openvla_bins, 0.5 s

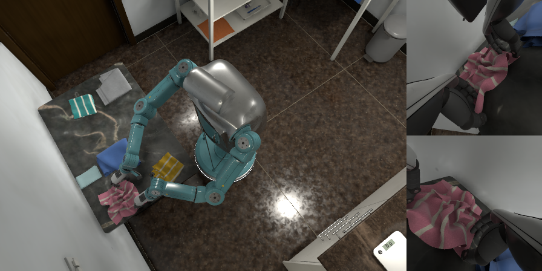R -444 256 1681, 2 38 93, -88 44 -16, 41, tips 15 19 125, 21 75 126, 4 75 125. L -316 354 1638, 3 37 93, 88 -44 15, 36, tips 15 -21 124, 21 -73 125, 4 -72 126. Base. Camera 2409, -3 -37 -93

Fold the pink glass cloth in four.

128 129 132 128 128 128 111 128 128 128 128 128 128 128 128 128 128 130 134 128 128 128 96 128 128 128 128 128 128 129 127 128 128 128 128
